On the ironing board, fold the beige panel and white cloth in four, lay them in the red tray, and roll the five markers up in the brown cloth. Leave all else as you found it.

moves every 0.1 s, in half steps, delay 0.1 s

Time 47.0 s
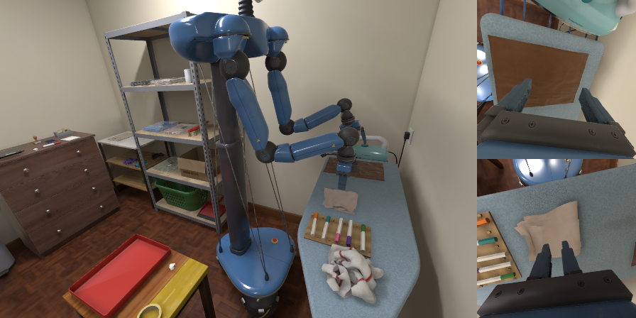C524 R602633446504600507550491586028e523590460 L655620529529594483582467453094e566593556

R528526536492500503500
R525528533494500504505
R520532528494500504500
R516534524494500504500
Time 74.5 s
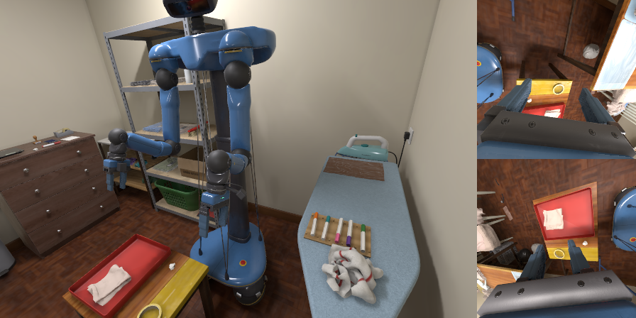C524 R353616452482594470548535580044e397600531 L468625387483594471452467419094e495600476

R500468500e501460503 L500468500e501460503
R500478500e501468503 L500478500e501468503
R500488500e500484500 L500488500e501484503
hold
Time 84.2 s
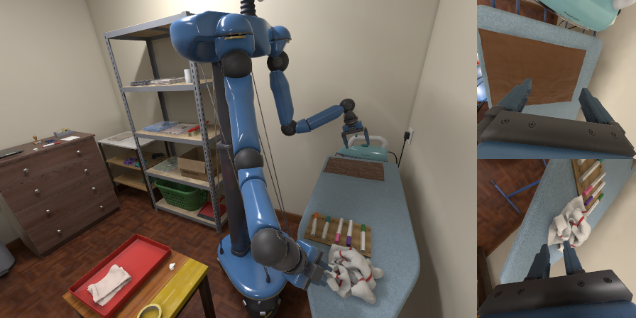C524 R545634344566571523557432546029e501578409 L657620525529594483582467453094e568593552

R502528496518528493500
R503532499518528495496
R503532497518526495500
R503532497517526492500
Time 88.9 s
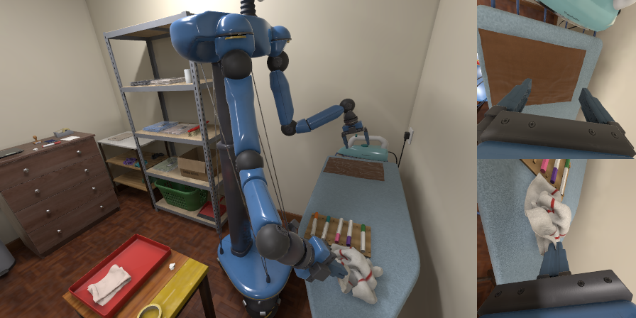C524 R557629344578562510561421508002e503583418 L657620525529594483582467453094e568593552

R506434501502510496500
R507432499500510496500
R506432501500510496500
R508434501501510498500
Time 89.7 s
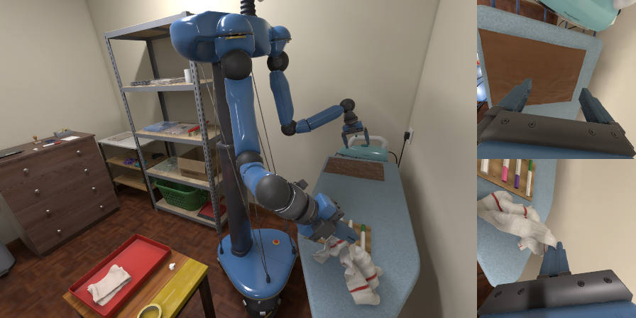C524 R560599344581559497559419498002e503585422 L657620525529594483582467453094e568593552

R508432501500510496500
R510432502501510494500
R510434502499510493500
R510434502497510492500
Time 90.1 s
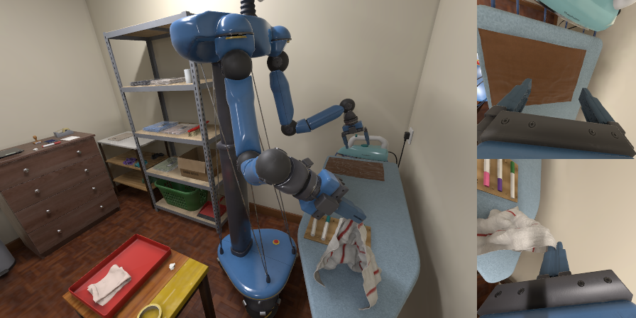C524 R562584344582556490556417493002e504585422 L657620525529594483582467453094e568593552

R510434502498510490500
R512434503499510491500
R511434505499510491500
R511434505497510492500
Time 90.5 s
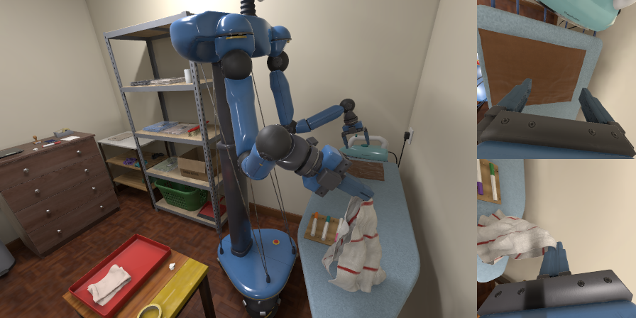C524 R564570345584551483550414490002e504584420 L657620525529594483582467453094e568593552

R514434504497512492500
R514432504498512490500
R511434505499510491500
R511436505499510493500
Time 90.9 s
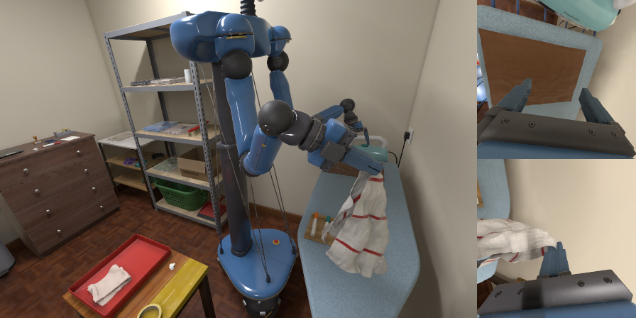C524 R567553346586545474543410487002e507582417 L657620525529594483582467453094e568593552

R511450505498508495500
R507466503498506495500
R504482502
hold
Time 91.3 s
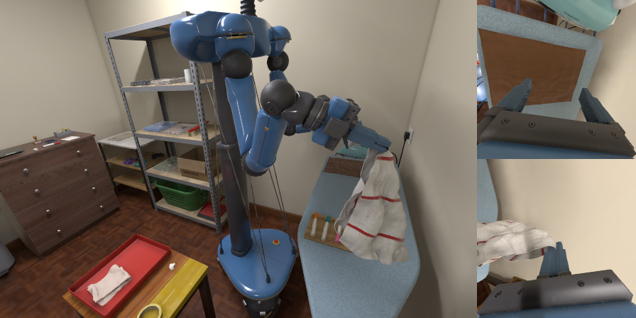C524 R569544346586541469539409486002e508581415 L657620525529594483582467453094e568593552

hold
hold
hold
hold
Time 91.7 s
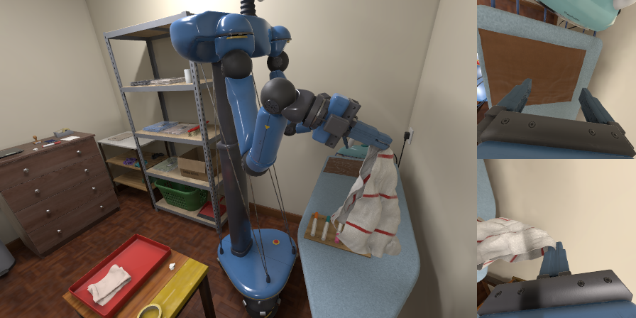C524 R569543347586541468538409486002e508581415 L657620525529594483582467453094e568593552

hold
hold
hold
hold
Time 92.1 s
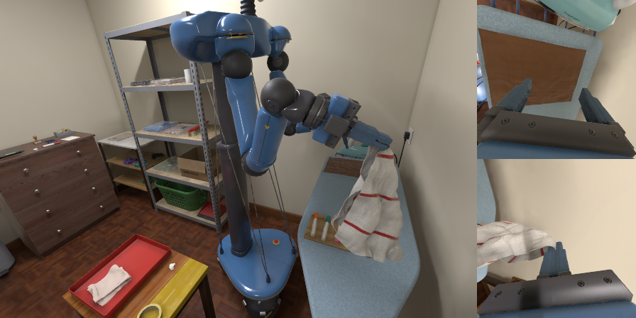C524 R569543347586541469538409486002e508581415 L657620525529594483582467453094e568593552

hold
hold
hold
hold
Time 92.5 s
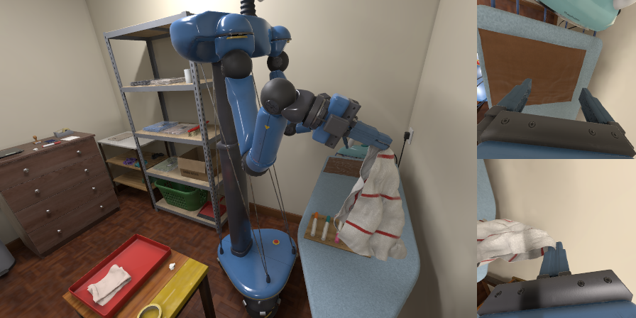C524 R569543347586541469538409486002e508581415 L657620525529594483582467453094e568593552

hold
hold
hold
hold
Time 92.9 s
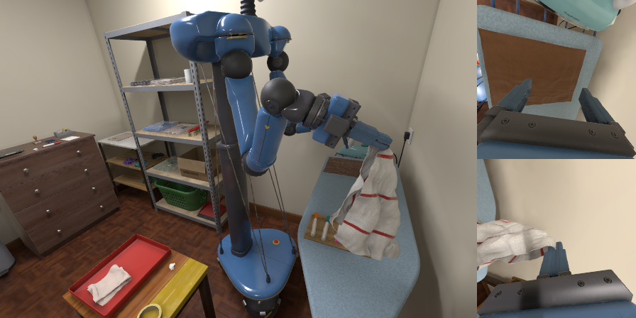C524 R569543347586541469538409486002e508581415 L657620525529594483582467453094e568593552

hold
hold
hold
hold
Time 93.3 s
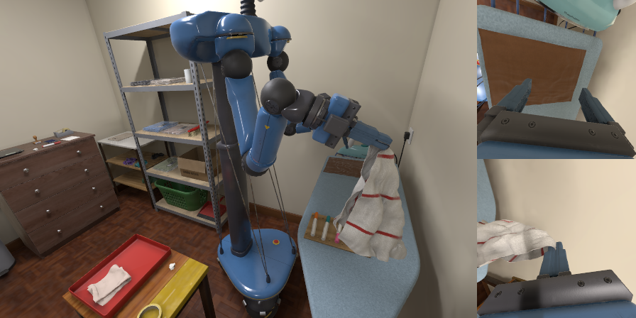C524 R569543347586541469538409486002e508581415 L657620525529594483582467453094e568593552

hold
hold
hold
hold
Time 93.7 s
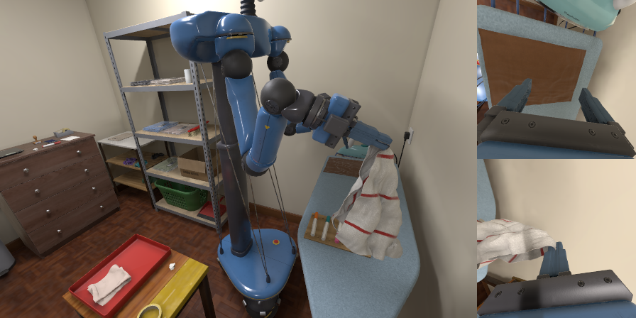C524 R569543347586541469538409486002e508581415 L657620525529594483582467453094e568593552

hold
hold
hold
hold
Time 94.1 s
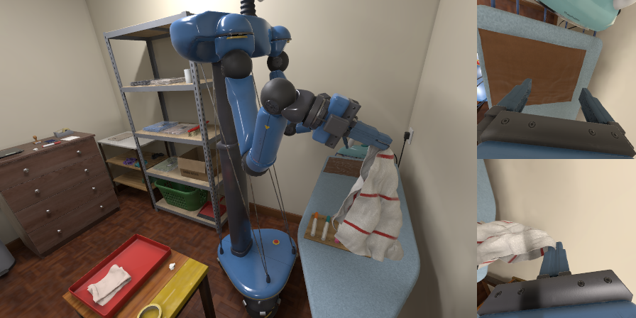C524 R569543347586541469538409486002e508581415 L657620525529594483582467453094e568593552

hold
hold
hold
hold
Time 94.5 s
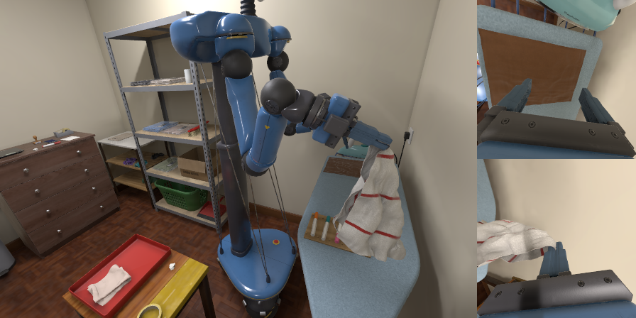C524 R569543347586541469538409486002e508581415 L657620525529594483582467453094e568593552

hold
hold
hold
hold
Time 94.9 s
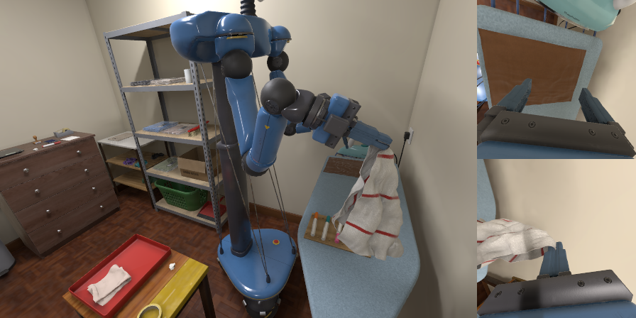C524 R569543347586541469538409486002e508581415 L657620525529594483582467453094e568593552

hold
hold
hold
hold
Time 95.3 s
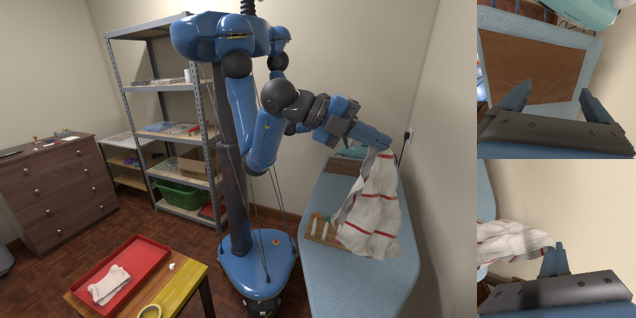C524 R569543347586541469538409486002e508581415 L657620525529594483582467453094e568593552

hold
hold
hold
hold
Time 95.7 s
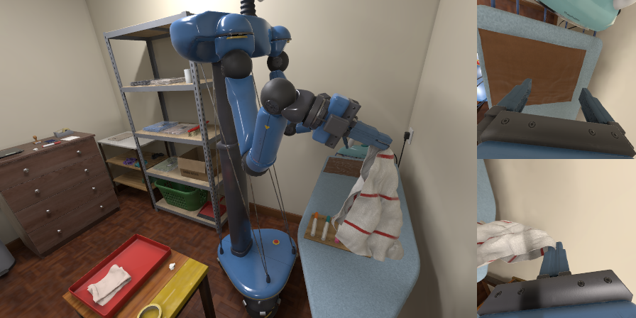C524 R569543347586541469538409486002e508581415 L657620525529594483582467453094e568593552

hold
hold
hold
hold
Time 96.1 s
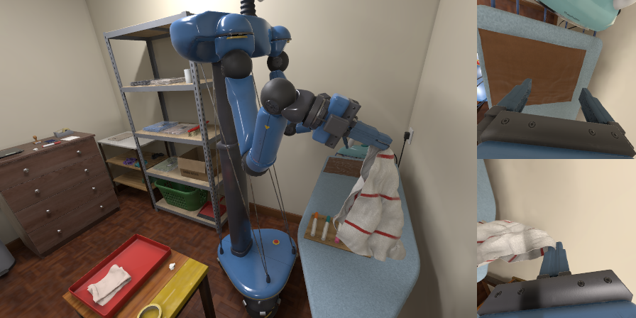C524 R569543347586541469538409486002e508581415 L657620525529594483582467453094e568593552

hold
hold
hold
hold
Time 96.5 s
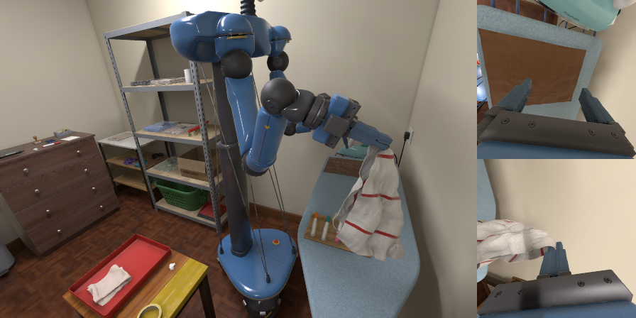C524 R569543347586541469538409486002e508581415 L657620525529594483582467453094e568593552

hold
hold
hold
hold
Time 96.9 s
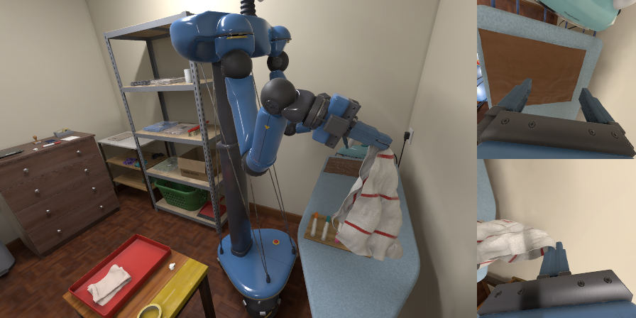C524 R569543347586541469538409486002e508581415 L657620525529594483582467453094e568593552

hold
hold
hold
hold
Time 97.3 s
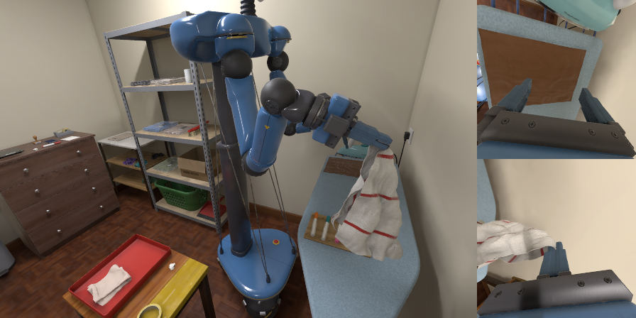C524 R569543347586541469538409486002e508581415 L657620525529594483582467453094e568593552

hold
hold
R506498511 L490494493495498502500
R516498524 L480486485488496503493
R525498537 L470480478481492505500
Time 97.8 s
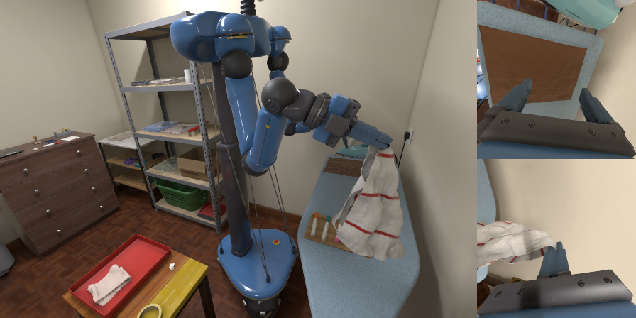C524 R570543348586541468538409486002e508581416 L656619524528594481582466455094e567593552

R530498546500502500500 L463478475475490507489
R533498549 L460476472475490509500
R532496547 L459476469475492509496
R532498547 L460476467475492507500
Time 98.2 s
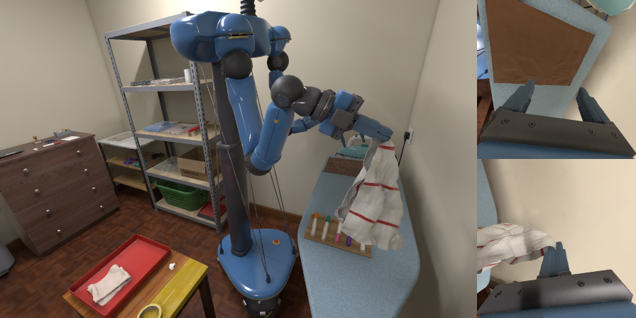C524 R577543358585541468538409486002e512583421 L648614518525591466587463467079e563594553

R533498545501502498500 L461478468475490507495
R531498544 L462478466473490508500
R530498546 L460480466473492508496
R532498547 L460482466475492507500
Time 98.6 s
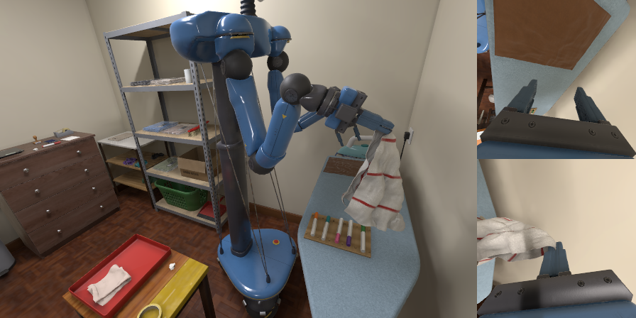C524 R584543368585540467537408485002e515586426 L639609511524584451591463481070e556595555

R530500546 L462482466475490507495
R530500546502502501500 L462482466473490508500
R531498544 L463484465473492508496
R531498544 L463486465475492507500
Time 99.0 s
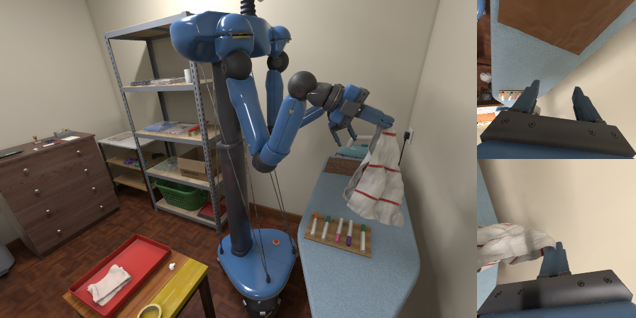C524 R591543378585541466538409484002e518587431 L631605503523574437594466495061e547595557

R531500544 L461488464475490507500
R531500544500502500500 L462488462475492507500
R529498543 L464488463478494506496
R529498543 L464488463480492507500
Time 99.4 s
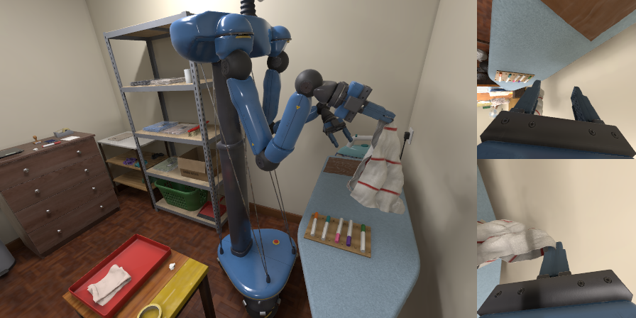C524 R598543388584541465538409484002e521588436 L623603495524563426595471507057e538594560

R529500543 L462490462480492507500
R529500543500502500500 L465490461481494505500
R529500543 L465490459481494505496
R529498543 L464490458481492505500
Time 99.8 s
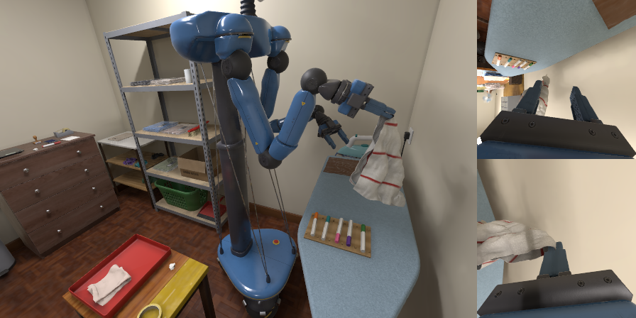C524 R605543397584541464538409483002e524588441 L615601486526552419596476516053e530592565

R530498541500502500500 L463492460481492505500
R530500541 L463492460481494505500
R530500541 L463492460480494507496
R530500541 L465492459478492506500
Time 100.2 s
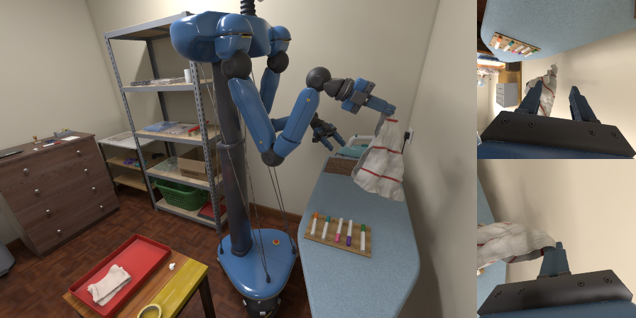C524 R611543406583541463538409483002e528588446 L607599477529541414595483524049e527589574

R528500540501502498500 L464494456481492505500
R528500540 L464496456481494505500
R528500540500502500500 L464494456481494505496
R528500540 L466496457481492505500
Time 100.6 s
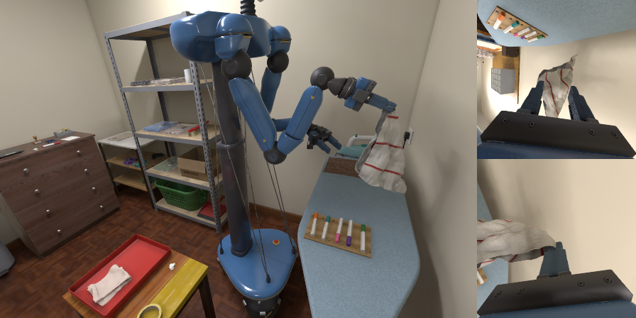C524 R618543415583541463537409482002e530588450 L599598467533529410594491532045e530588582

R527500538 L466496457481494505500
R522500529 L472498464485496504500
R515500520500502500500 L481498474489496504500
R507500509 L488498486
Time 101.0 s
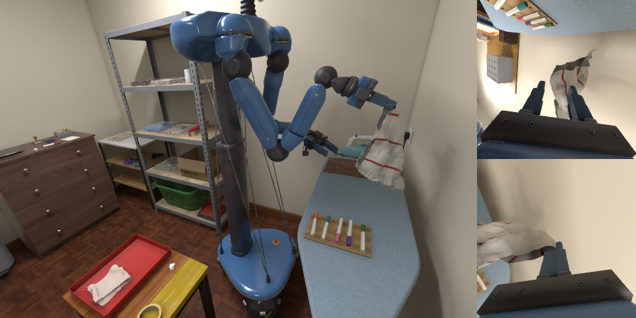C524 R623543423583541462537409482002e534587454 L593597459536519409593498537045e538589586

L495500496497500501500
R497498501
hold
hold
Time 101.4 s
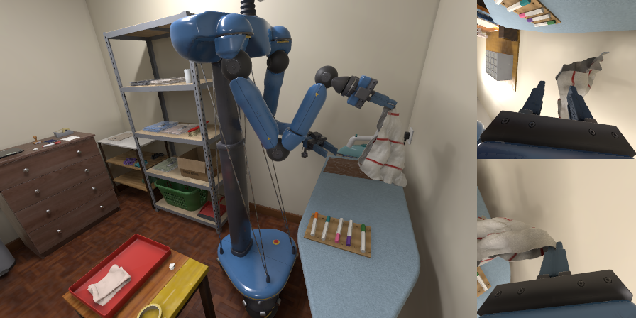C524 R624543424583541461537409482002e534587455 L592597458537517409593500537045e540589586

hold
hold
hold
hold
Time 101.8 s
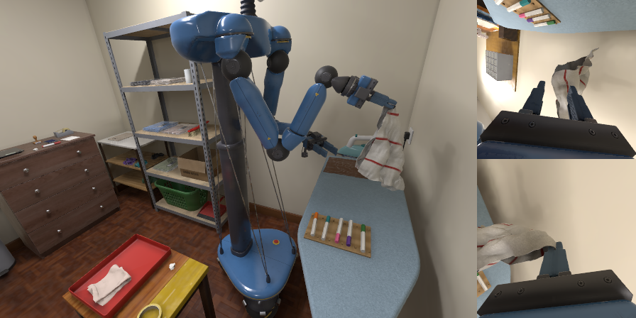C524 R624543424583541461537409482002e534587455 L592597458537517409593500537045e540589586

hold
hold
hold
hold
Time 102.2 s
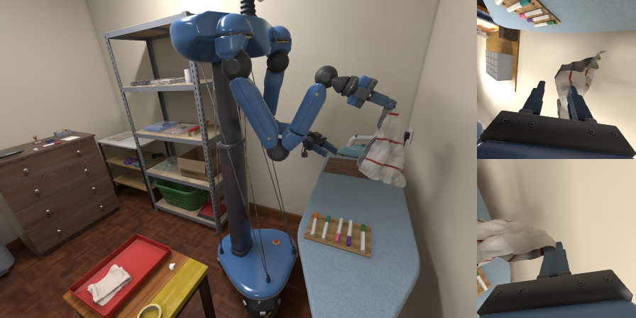C524 R624543424583541461537409482002e534587455 L592597458537517409593500537045e540589586

hold
hold
hold
hold
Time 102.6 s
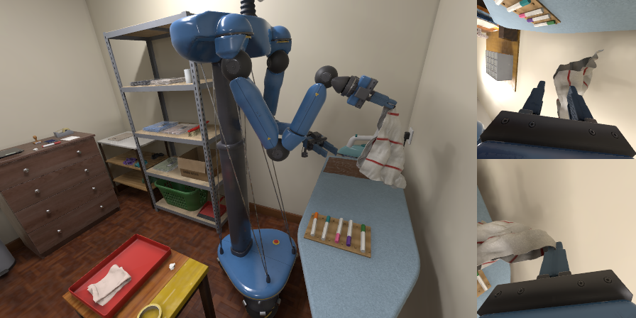C524 R624543424583541461537409482002e534587455 L592597458537517409593500537045e540589586

hold
hold
hold
hold
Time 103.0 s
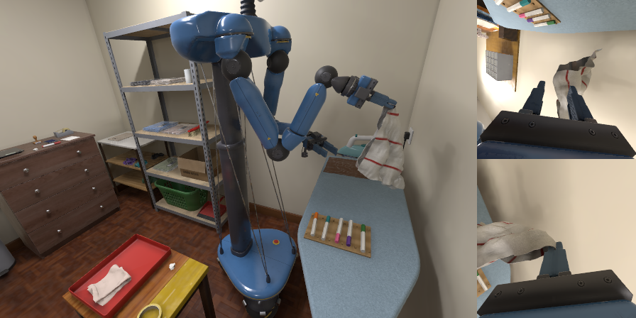C524 R624543424583541461537409482002e534587455 L592597458537517409593500537045e540589586

hold
hold
hold
hold
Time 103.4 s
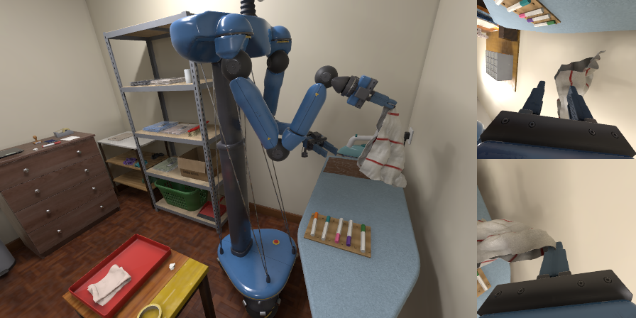C524 R624543424583541461537409482002e534587455 L592597458537517409593500537045e540589586

hold
hold
hold
hold
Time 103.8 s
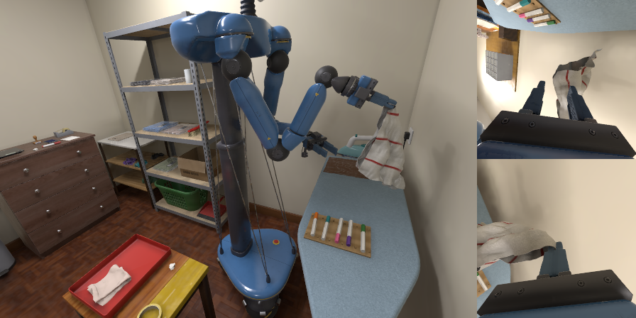C524 R624543424583541461537409482002e534587455 L592597458537517409593500537045e540589586

hold
hold
hold
hold
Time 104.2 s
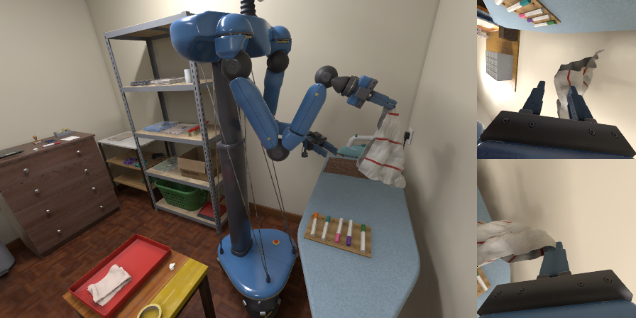C524 R624543424583541461537409482002e534587455 L592597458537517409593500537045e540589586

hold
hold
hold
hold
